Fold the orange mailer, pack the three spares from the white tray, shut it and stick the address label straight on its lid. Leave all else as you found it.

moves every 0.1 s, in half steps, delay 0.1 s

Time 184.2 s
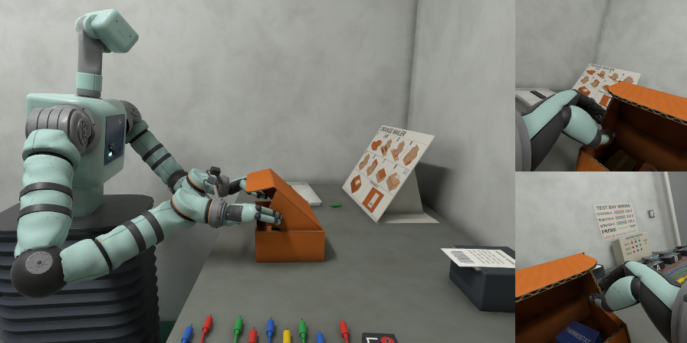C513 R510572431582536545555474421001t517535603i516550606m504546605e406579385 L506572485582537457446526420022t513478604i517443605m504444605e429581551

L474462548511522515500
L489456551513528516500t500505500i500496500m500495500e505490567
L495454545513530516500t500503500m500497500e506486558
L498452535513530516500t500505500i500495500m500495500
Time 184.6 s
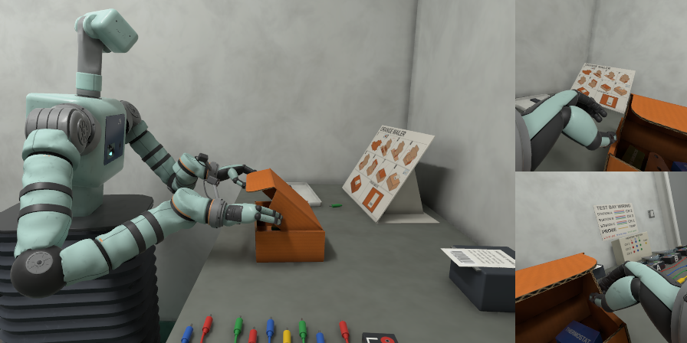C513 R510572431582536545555474421001t517535603i516550606m504546605e406579385 L498565494569549447430526433031t513482604i517439605m504439605e428581566

L502454521514530515500t500503500i500497500m500498500
Rt498509497 L509458509514530515500t500505500i500495500m500495500
L513458502513528516500t500503500i500498500m500498500
L514458498513528516500t500505500i500495500m500495500e545444519
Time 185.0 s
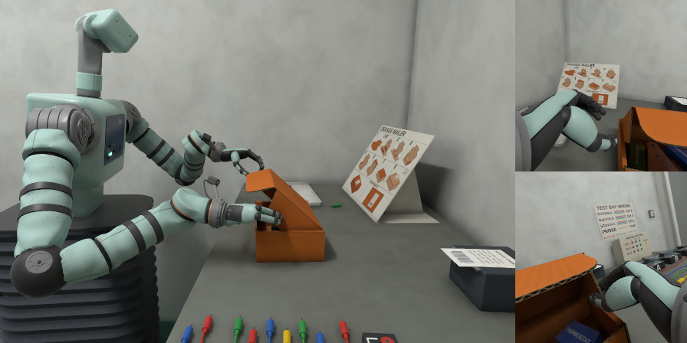C513 R510572431582536545555474421001t517535603i516550606m504546605e406579385 L499556497549562439414522454040t513487604i517434605m503434605e435573572

Rt498509496 L514458498515530518500t500502500i500498500m500498500
L514458498515530518500t500506500i500494500m500495500
L513460495513530516500t500502500i500498500m500498500
L514462490512530518500t500506500i500495500m500494500
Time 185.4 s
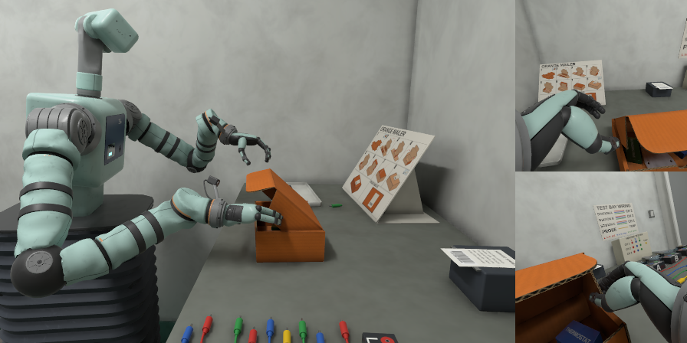C513 R510572431582536545555474421001t517535603i516550606m504546605e406579385 L501549496529573438405516473047t512490604i517431605m503431605e443562575

L516466484512530518500t500502500i500499500m500498500
L517476473513530516500t500506500i500495500m500495500
L516486460513530516500t500502500i500498500m500499500
L519496445513530516500t500505500i500495500m500495500
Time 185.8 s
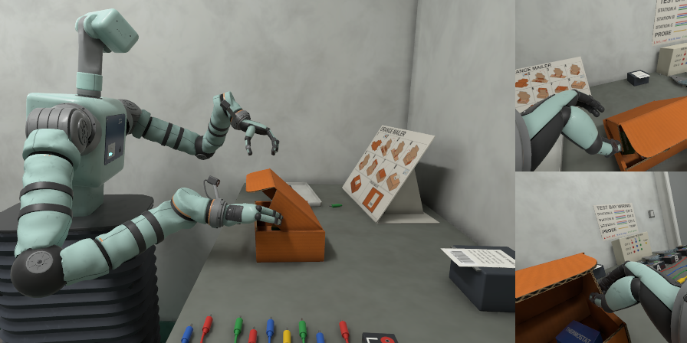C513 R510572431582536545555474421001t517535603i516550606m504546605e405579385 L505542491502582443400502500057t512496604i518426605m503426605e452547571

L521506434513528516500t500502500i500498500m500498500
L523516421513528516500t500505500i500495500m500495500
L523524411514528515500t500502500i500498500m500498500
L523526408514528515500t500504500i500496500m500496500
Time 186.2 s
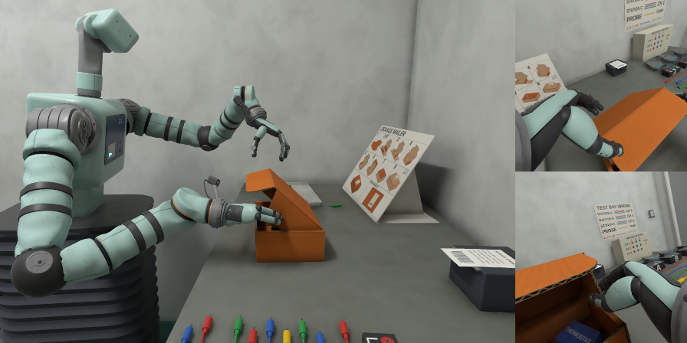C513 R510572431582536545555474421001t517535603i516550605m504546605e405579385 L509545475479586454403488522065t512500604i518422605m503422605e458537552

L521524414512526514500
Rt499509497i500490497 L512516448507516507500
L501506484
hold
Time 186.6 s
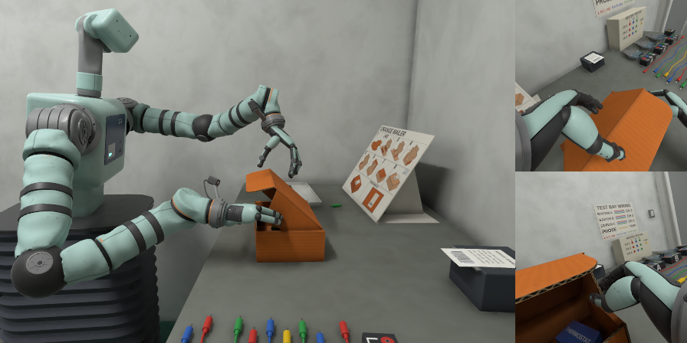C513 R510572431582536545555474421001t517535603i516550606m504546605e406579385 L513550460464587465410477536071t512503604i518419605m503419605e457529536

hold
L490506503
Rt499507497i500492497m500498499 L483516503500500497500t501499500i500501500m500501500
Rt500502499i500497499m500499500 L481518503
